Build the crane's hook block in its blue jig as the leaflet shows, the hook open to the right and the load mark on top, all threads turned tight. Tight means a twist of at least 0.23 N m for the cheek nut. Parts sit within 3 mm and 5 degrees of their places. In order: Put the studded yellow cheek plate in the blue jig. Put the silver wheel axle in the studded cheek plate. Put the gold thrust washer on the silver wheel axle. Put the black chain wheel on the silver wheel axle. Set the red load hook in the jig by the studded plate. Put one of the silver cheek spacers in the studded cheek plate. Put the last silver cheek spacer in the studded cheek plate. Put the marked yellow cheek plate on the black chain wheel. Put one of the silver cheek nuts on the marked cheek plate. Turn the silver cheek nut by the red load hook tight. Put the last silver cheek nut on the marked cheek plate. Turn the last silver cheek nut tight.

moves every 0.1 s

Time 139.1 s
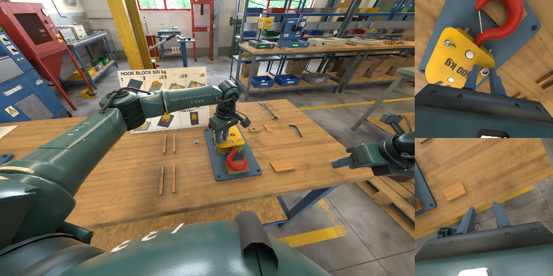C543 R606589315502592539600500496040e636547225 L518603357498600501426499433025e450547327 E514543

L500500500502441499500
L500500500502441499500
L500500500502441499500
L500500499502441499500
L500500500503441499500
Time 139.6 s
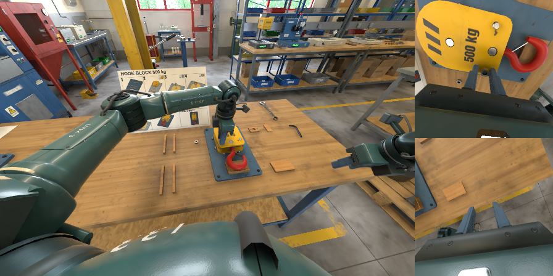C543 R606589315501592539600500496040e636547225 L518603357498600501525501403025e450549327 E514543

L500500500503441499500
L500500500502441499500
L500500500502440499500
L500500500502441499500
L500499500502441499500
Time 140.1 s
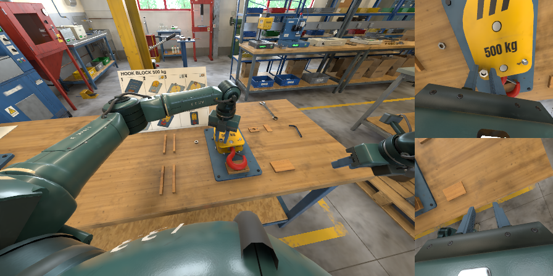C543 R606589315501592539600500496040e636547225 L518603357498600501597502478025e450551327 E514543

L500499500502441499500
L500500500502441499500
L501500499502441499500
L500500500502441499500
L500500500502445500487
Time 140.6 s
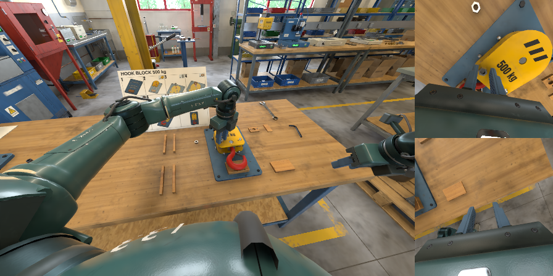C543 R606589315501592539600500496040e636547225 L518602357499600501565500576025e450553327 E514543

L500500500501465500500
L500500500501487500500
hold
L501500502500504500500
L501500502500525500500
